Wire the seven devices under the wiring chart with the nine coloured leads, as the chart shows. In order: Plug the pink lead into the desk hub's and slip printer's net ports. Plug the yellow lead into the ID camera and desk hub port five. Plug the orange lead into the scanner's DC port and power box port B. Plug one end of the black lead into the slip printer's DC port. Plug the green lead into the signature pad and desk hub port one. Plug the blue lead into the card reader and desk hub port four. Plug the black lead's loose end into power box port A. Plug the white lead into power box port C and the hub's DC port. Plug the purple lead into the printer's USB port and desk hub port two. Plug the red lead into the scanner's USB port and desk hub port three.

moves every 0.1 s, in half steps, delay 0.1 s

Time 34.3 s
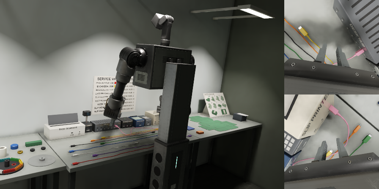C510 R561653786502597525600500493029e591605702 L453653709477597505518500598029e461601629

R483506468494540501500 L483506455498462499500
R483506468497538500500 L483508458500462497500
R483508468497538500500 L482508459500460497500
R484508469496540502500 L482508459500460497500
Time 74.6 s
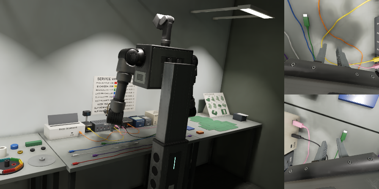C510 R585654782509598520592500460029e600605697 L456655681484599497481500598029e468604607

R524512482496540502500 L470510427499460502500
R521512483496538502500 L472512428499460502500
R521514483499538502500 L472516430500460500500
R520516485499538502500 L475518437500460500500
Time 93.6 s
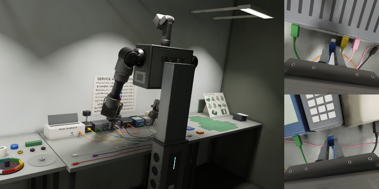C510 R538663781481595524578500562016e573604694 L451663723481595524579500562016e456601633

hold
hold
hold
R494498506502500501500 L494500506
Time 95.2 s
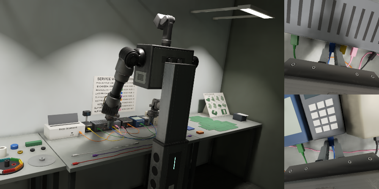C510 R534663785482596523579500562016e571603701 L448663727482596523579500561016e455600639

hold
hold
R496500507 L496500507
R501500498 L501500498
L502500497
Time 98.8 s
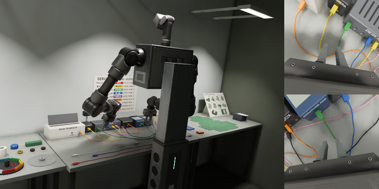C510 R526652748493596527597500526024e604602710 L439652688462590522549500587024e431591605

R473500404496536499500 L469500392499462504500
R472502406496538499500 L469502392501462503500
R472502409496538499500 L469502392501462503500
R471502408494538501500 L469504392500462500500
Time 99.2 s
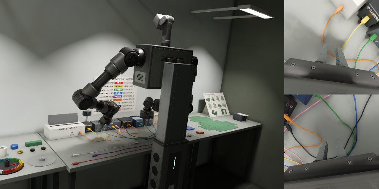C510 R522652729500597526600500500024e599600720 L433652666455588512525500597024e417579598

R471504408494536501500 L471506393498462499500
R472504409497536501500 L471508396499462497500
R474506410497536501500 L472508399499462497500
R474506413497536501500 L473508404501462496500
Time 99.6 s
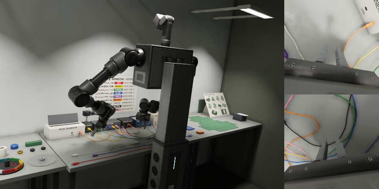C510 R516653710506597523597500475024e587601718 L427653644454589499498500600024e417573584

R477508417496536502500 L473508412501464496500
R478508425496532502500 L476508418501468496500
R481508432496530502500 L475508426502472497500
R480508436497528501500 L473510429502472497500
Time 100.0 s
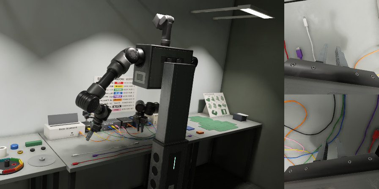C510 R511655693510598519588500452024e577603711 L422655626459591489474500596024e437576564

R480508436497528501500 L472512428501470496500
R480510436498530503500 L473512426501468496500
R480514433498534503500 L472514423502466497500
R480516436498534503500 L475518426503466495500
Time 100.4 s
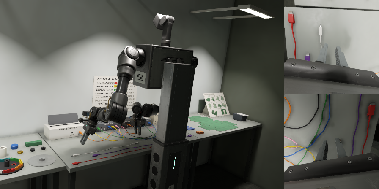C510 R507657680513598515576500435024e570603702 L417657612466592482454500589024e477587561

R483518447497528501500 L483522440503472495500
R489516463499518502500 L490520462502482497500
R495510482499508502500 L496512485501492498500
L499504497
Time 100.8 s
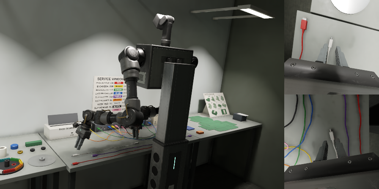C510 R504660670515598511562500421024e565603693 L413660599473594478438500578024e496595577

hold
hold
hold
hold
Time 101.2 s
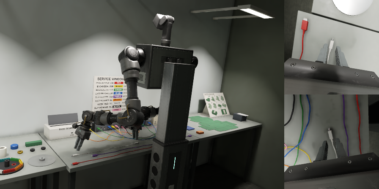C510 R504661669514598511561500421024e565603693 L413661598474594478437500578024e497596578

Le497496493
Le490492479
Le484488470
Le481488468
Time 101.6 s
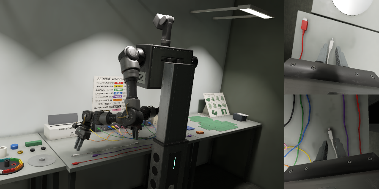C510 R504661669514598511561500421024e565603693 L413661598474594478437500577024e496595576

Le479488471
Le476488474
Le474488478
Le470488477
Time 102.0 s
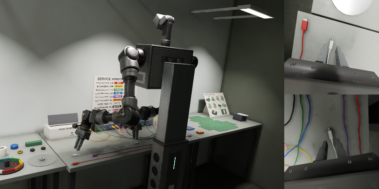C510 R504661669514598511561500421024e565603693 L413661598473594478437500578024e490592568

Le465488476
Le460488478
L501500503e460490480
L505488513e490506508
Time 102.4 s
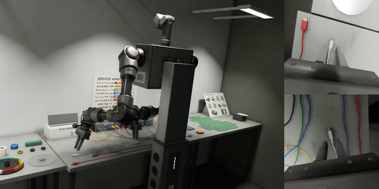C510 R504661669514598511561500421024e565603693 L413661598473594478437500578024e483588563

L513476528e525528541
L524470554
L533472576501500498500
L540476595
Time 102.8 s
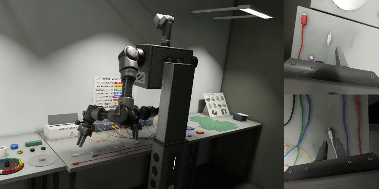C510 R504661669514598511561500421024e565603693 L416656606474594479437500578024e484592568

L541482600502500497500
L542488603e500526560
L543492604502500497500
L544494602502500497500
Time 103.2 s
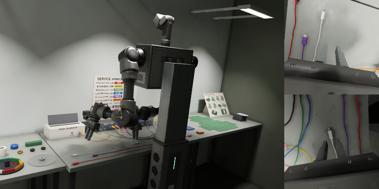C510 R504661669514598511561500421024e565603693 L425653626475595480437500578024e488598581

L545494605
L544496602502500497500
L543498601502500497500
L543500604503500495500e492516577
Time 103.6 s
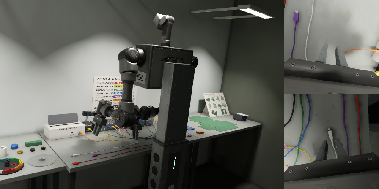C510 R504661669514598511561500421024e565603693 L434652647477595481437500578024e485603593

L543500604e492514579
L545500605502500497500
L544500602502500497500
L546500603
